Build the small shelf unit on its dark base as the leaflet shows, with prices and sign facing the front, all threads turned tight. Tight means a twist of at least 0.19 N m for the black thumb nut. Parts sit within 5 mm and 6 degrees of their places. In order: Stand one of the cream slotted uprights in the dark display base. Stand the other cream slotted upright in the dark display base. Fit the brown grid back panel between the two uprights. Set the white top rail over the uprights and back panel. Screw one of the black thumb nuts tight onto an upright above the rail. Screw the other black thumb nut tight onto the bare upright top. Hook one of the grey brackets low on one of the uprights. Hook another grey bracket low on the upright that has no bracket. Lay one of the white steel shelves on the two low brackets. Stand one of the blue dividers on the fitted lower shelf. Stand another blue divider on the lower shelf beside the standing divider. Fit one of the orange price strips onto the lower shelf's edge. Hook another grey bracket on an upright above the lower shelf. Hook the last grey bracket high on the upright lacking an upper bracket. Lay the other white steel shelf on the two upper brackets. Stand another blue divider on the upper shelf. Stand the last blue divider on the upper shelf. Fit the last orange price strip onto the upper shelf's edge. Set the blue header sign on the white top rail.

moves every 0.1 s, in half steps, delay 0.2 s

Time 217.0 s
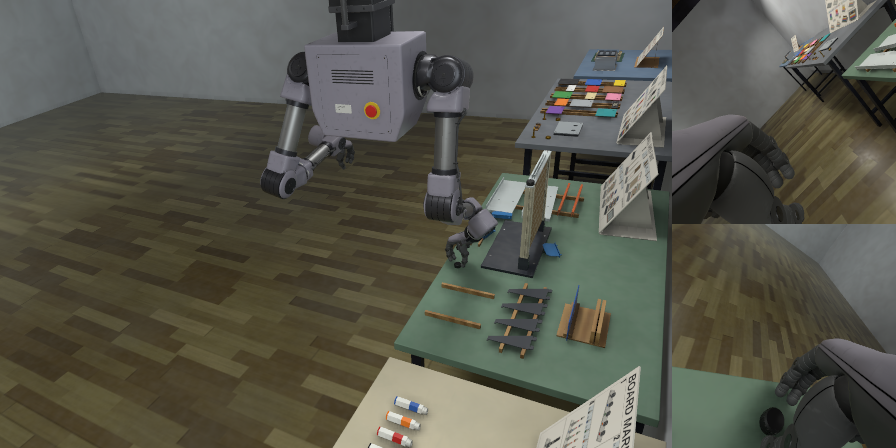C529 R584771645500600500449500586040t515519624i523575625m505575625r489540566l473537559e558674576 L490700728504596527442524422025t515473624i522433625m505434625r489460566l473462559e438666625

R500506500
hold
hold
Rt500501500i500498500m500498500
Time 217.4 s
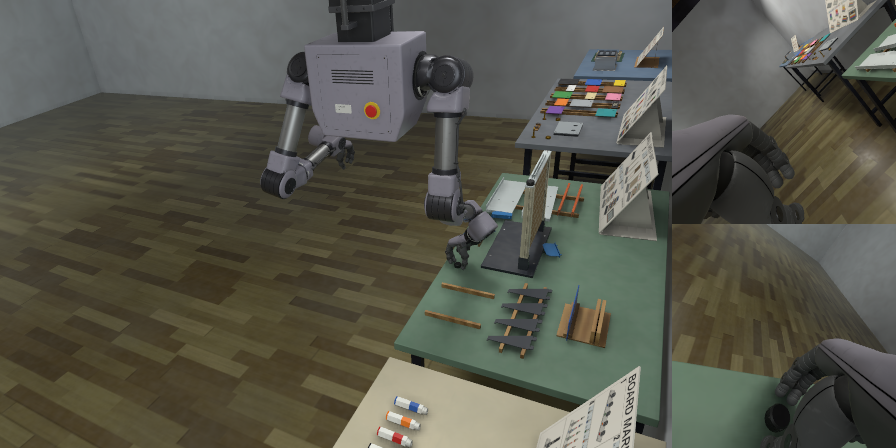C529 R584773645500600500449500586040t515519624i523575625m505575625r489540566l473537559e559674577 L490700728504596527442524422025t515473624i522433625m505434625r489460566l473462559e438666625

Rt500505500i500495500m500495500
Ri500495500m500495500
Rt500505500i499495500m500495500
Rt500504500i499495500m500495500
Rt500504500i499495500m500495500
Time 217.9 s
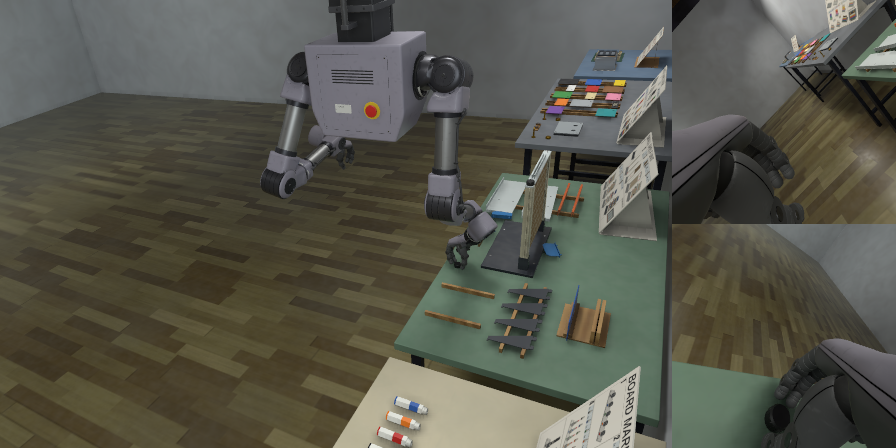C529 R583773645500600500449500586033t515523625i523570625m505570625r489540566l473537559e559674577 L490700728504596527442524422025t515473624i522433625m505434625r489460566l473462559e438666625

Rt500505500i499494500m500495500
Rt500505500i499494500m500495500
Rt500502500i500496500m500495500
Ri500498499m500499499
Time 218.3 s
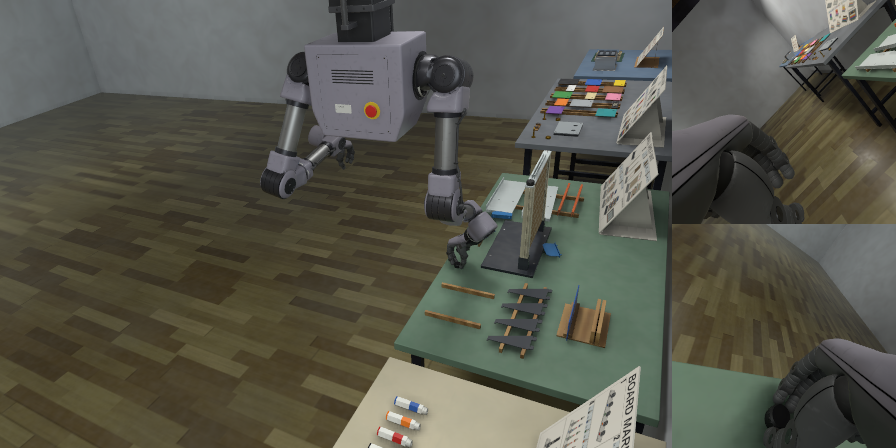C529 R583773645500600500449500586022t515527625i522564626m505564625r489540566l473537559e559674577 L490700728504596527442524422025t515473624i522433625m505434625r489460566l473462559e438666625

Rt501510497i500495498m500497498r500500499l500500499
Rt502517495i499493497m500495497r500500497l500500498
Rt502521494i499490497m500492497l500500497
Rt502519494r500500497
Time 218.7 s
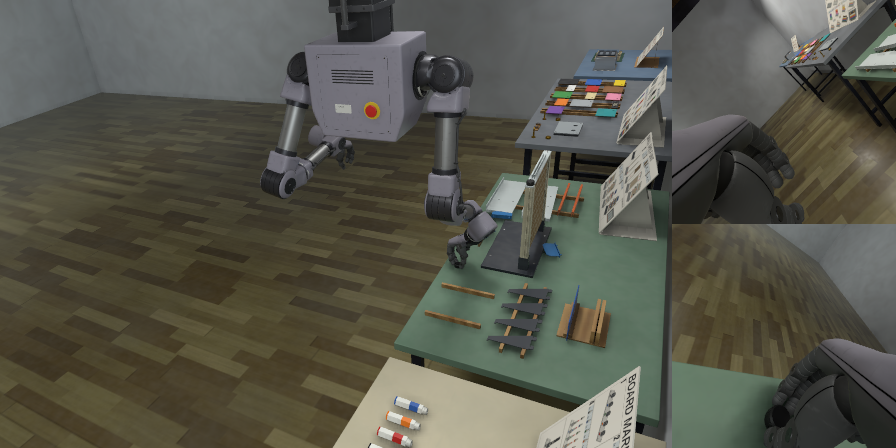C529 R583773645500600500449500586020t515528625i522562625m505562625r489540566l473537559e559674577 L490700728504596527442524422025t515473624i522433625m505434625r489460566l473462559e438666625

Ri499489497r500500497l500500498
R500496500m500491496l500500498
R500490500r500500497l500500498
R500484500
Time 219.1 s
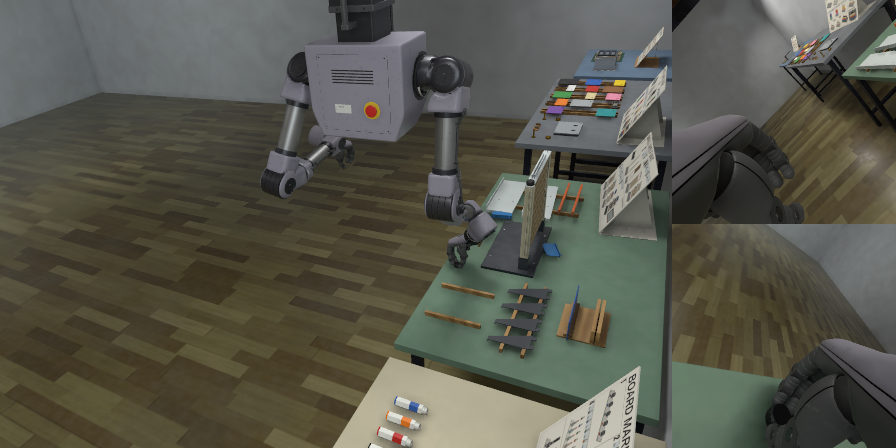C529 R583773645500600500449500586017t515530624i522563626m505562625r489540562l473537556e559674577 L490700728504596527442524422025t515473624i522433625m505434625r489460566l473462559e438666625

R500478500m500492497r500501497l500501498
R500476500
R500478498
R500486500r500501499l500501498
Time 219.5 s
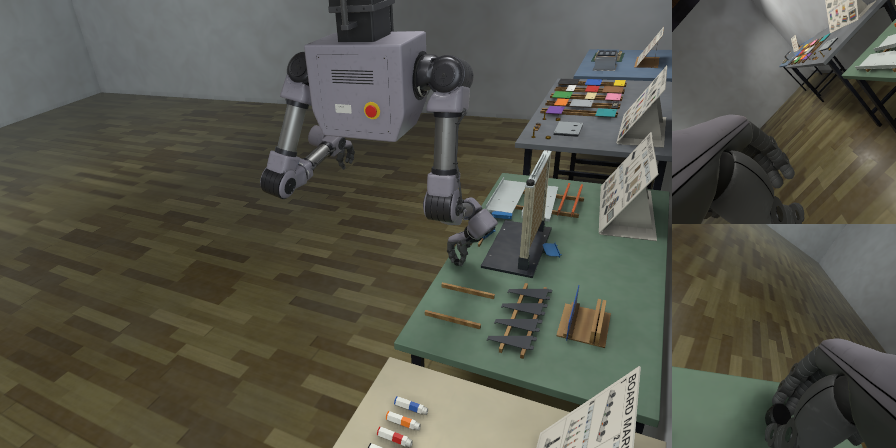C529 R584769645500600500449500586017t515530624i522563626m505562625r489540558l473538554e558674575 L490700728504596527442524422025t515473624i522433625m505434625r489460566l473462559e438666625

hold
hold
Rt501517494r500501499l500501499
R502498502
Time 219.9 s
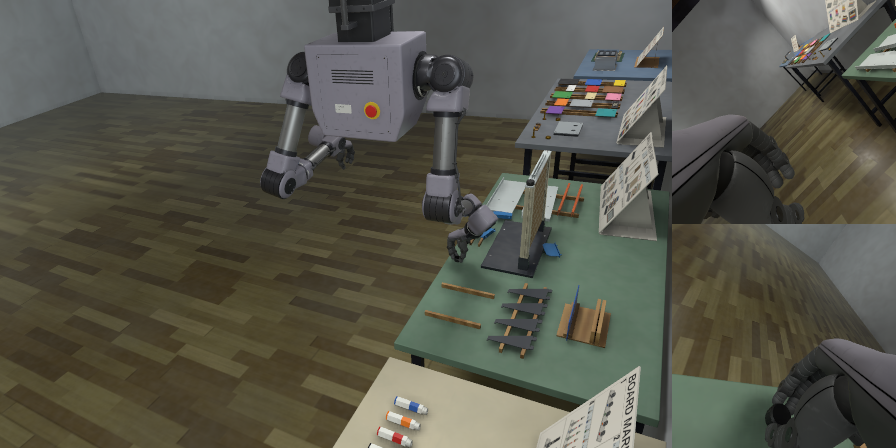C529 R583766645500600500449500586017t515530624i522563626m505562625r488542557l473539551e557673573 L490700728504596527442524422025t515473624i522433625m505434625r489460566l473462559e438666625

R509486511
R520472523498498498500
R533454538
R541442549498496500500
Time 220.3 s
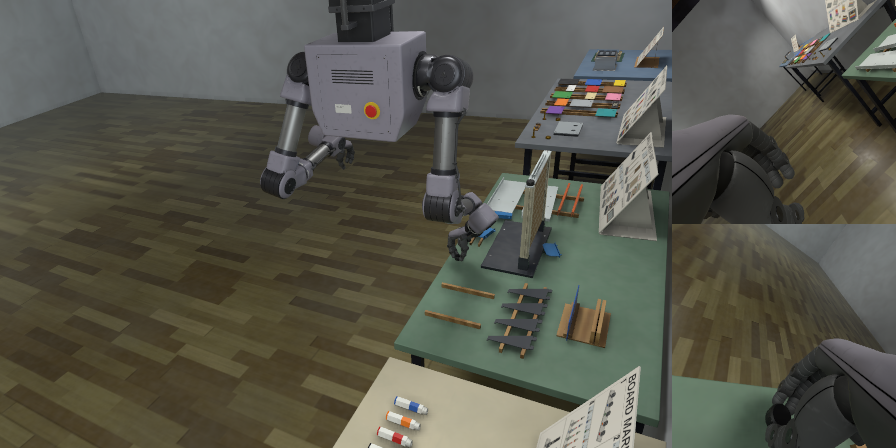C529 R585764646500600500449500586017t515530624i522562626m505562625r488543556l472540551e557673574 L490700728504596527442524422025t515473624i522433625m505434625r489460566l473462559e438666625

R550432556500496498500
R556428558500498498500
R560426558498498498500
R562426556
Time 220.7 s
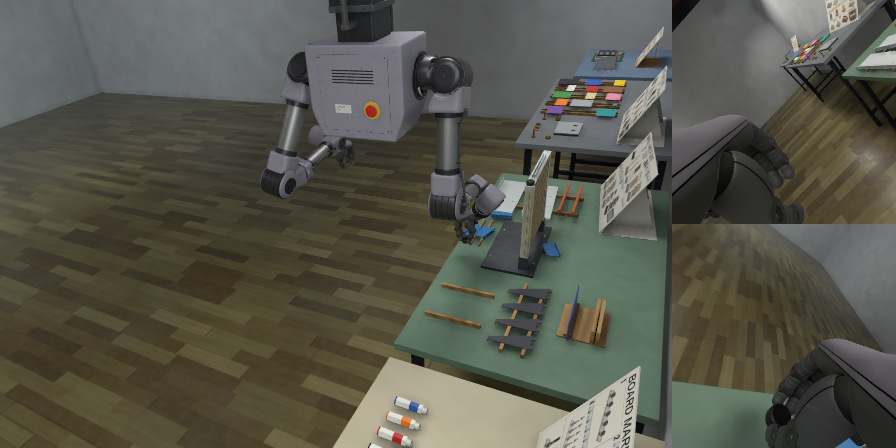C529 R594752657502600499447502585017t515530624i522562626m505562625r488543556l472540551e562675578 L490700728504596527442524422025t515473624i522433625m505434625r489460566l473462559e438666625

R563428552500498500500
R565428549500498500500
R569426547
R569426545498498500500
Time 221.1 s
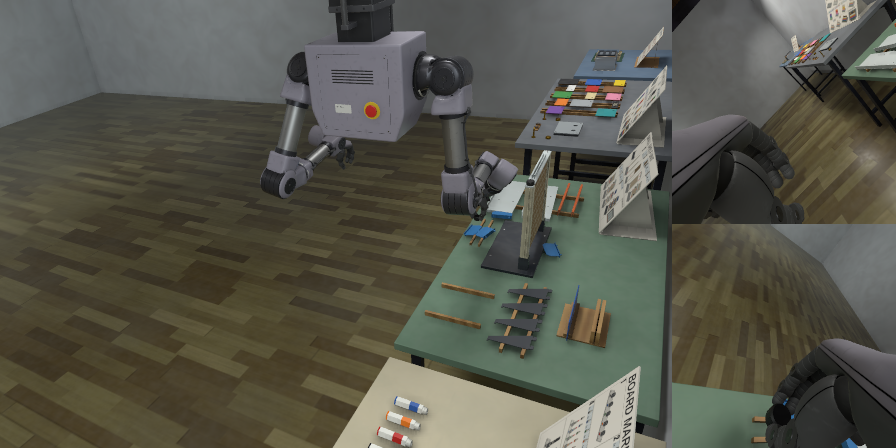C529 R607736668502600498446503584017t515530624i522562626m505562625r488543556l472540551e572676586 L490700728504596527442524422025t515473624i522433625m505434625r489460566l473462559e438666625

R569428541
R571428541
R573424539
R572424535
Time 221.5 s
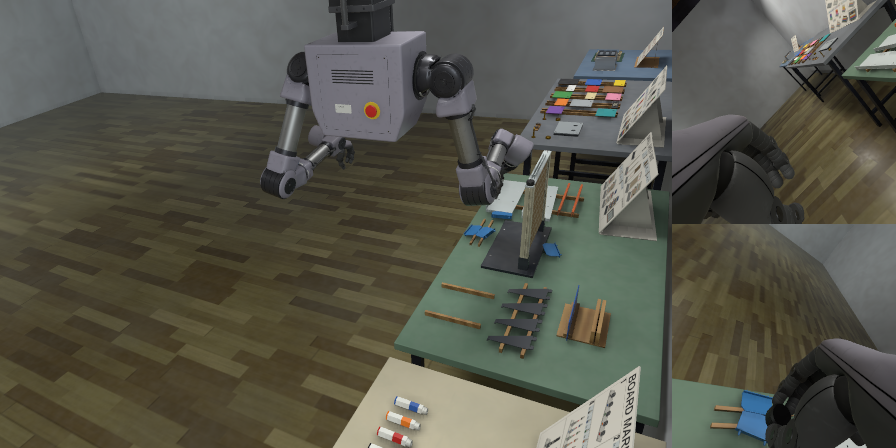C529 R622720677503600497445504583017t515530624i522562626m505562625r488543556l472540551e587674595 L490700728504596527442524422025t515473624i522433625m505434625r489460566l473462559e438666625

R572424533
R574422533
R576420531500500502500
R574424525502500502500
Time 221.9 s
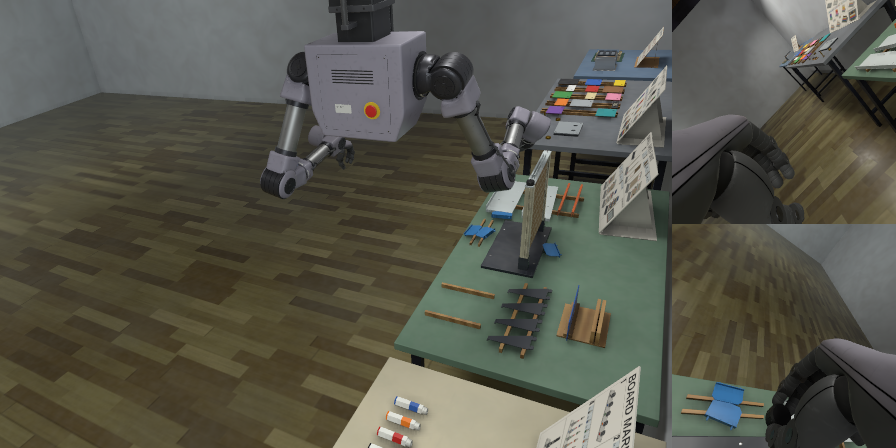C529 R638704685502600497445503583017t515530624i522562626m505562625r488543556l472540551e603669603 L490700728504596527442524422025t515473624i522433625m505434625r489460566l473462559e438666625

R579430522
R581436518502502500500
R583448512502502502500
R584462506502502500500
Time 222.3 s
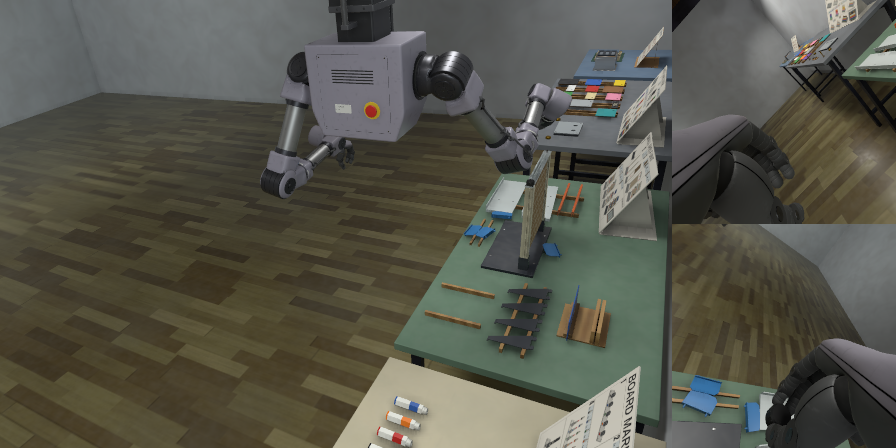C529 R654688690501600498445502583017t515530624i522562626m505562625r488543556l472540551e617659612 L490700728504596527442524422025t515473624i522433625m505434625r489460566l473462559e438666625

R568482501502502500500
R548494497
R526500496
R510498499
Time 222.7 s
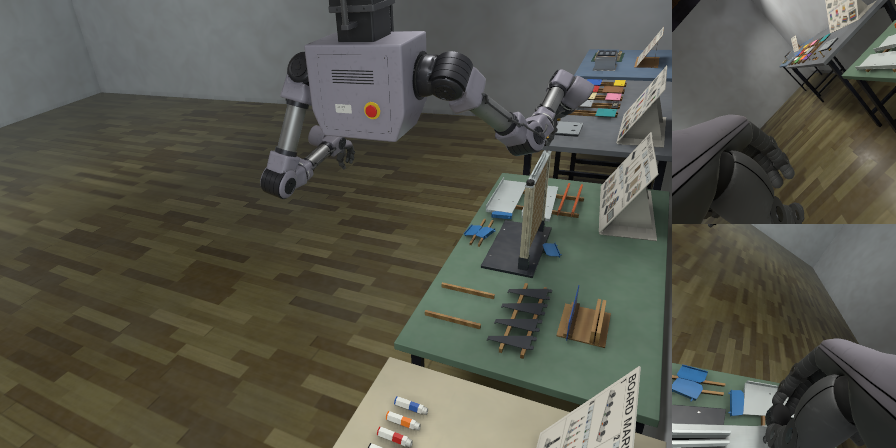C529 R670682691500600500446500584017t515530624i522562626m505562625r488543556l472540551e627648619 L491700728504596527442524422025t515473624i522433625m505434625r489460566l473462559e438666625

hold
hold
R498506500
R498510500
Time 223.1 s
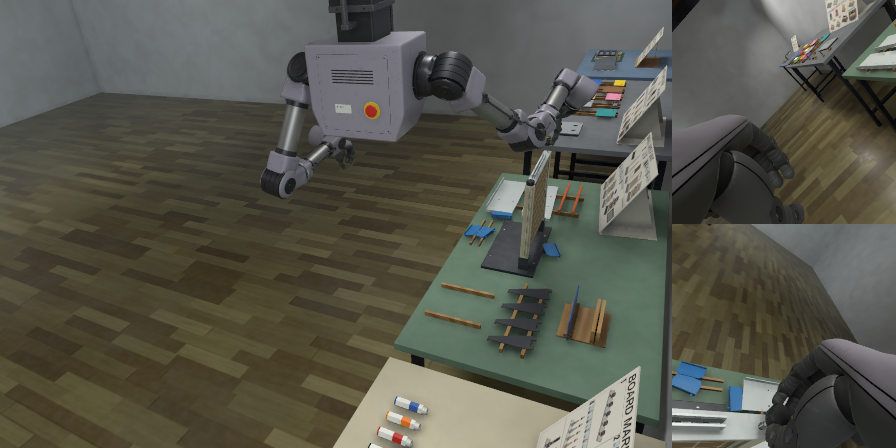C529 R672681691500600500446500584017t515530624i522562626m505562625r488543556l472540551e628646620 L490700728504596527442524422025t515473624i522433625m505434625r489460566l473462559e438666625

R498514500
R500516500
R500518500
R500516500
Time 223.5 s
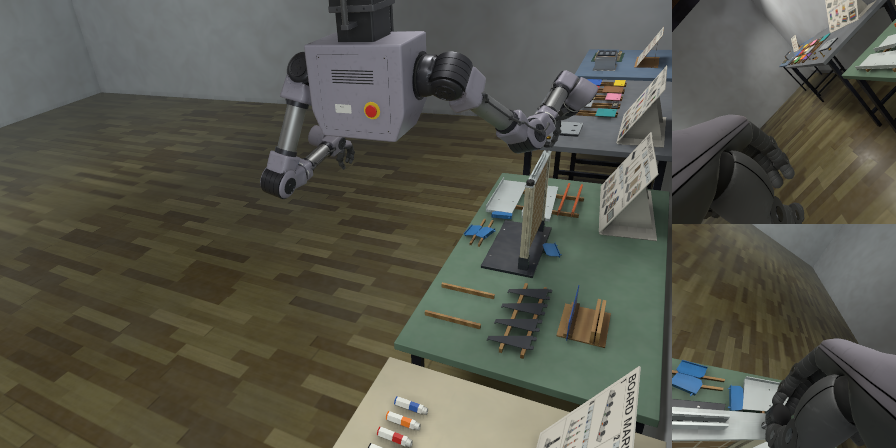C529 R672684691500600500446500584017t515530624i522562626m505562625r488543556l472540551e628647620 L490700728504596527442524422025t515473624i522433625m505434625r489460566l473462559e438666625

R500514500
R500510500
R500508500t501517495i499488496
R500508500
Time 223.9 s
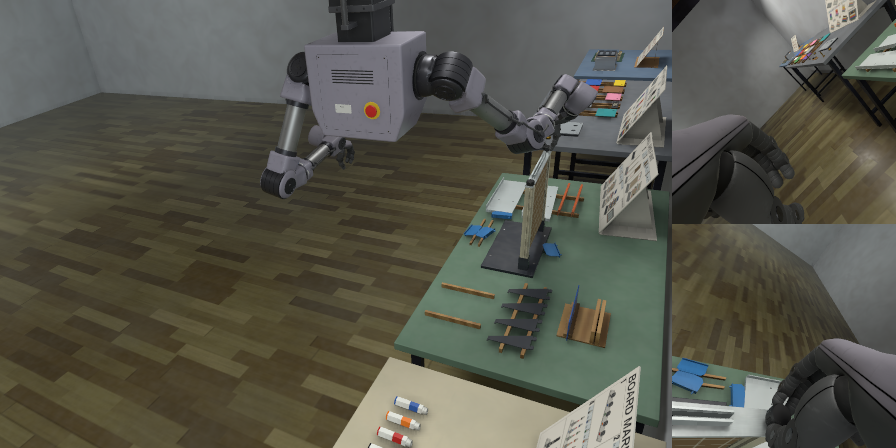C529 R672687691500600500446500584017t515530624i522562626m505562625r488543556l472540551e627647620 L490700728504596527442524422025t515473624i522433625m505434625r489460566l473462559e438666625

hold
hold
hold
R500502500500546500500
R500502498500590500500
